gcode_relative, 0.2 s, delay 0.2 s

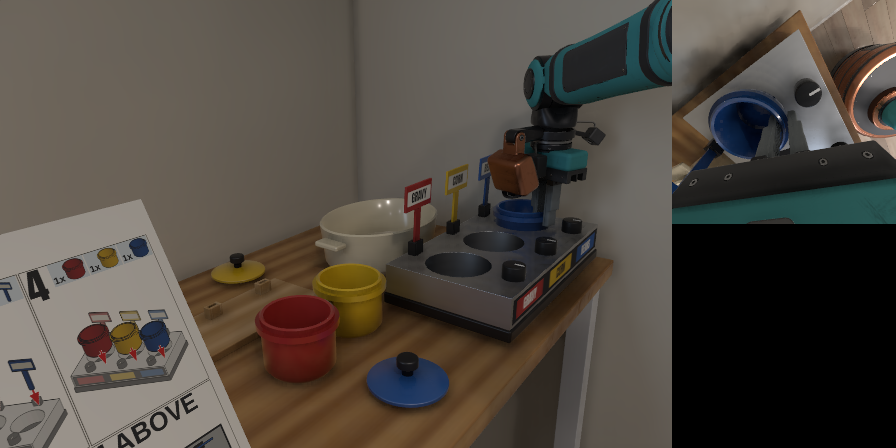R 227 -638 91, 1 -1 -100, -71 71 -1, 12. Camera 323 288 380, 27 -91 -31, -96 -27 -4

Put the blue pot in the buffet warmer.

G91 G1 X0.2 Y-0.2 Z1.7 A0.2 B0.2 C0.0 S25.1
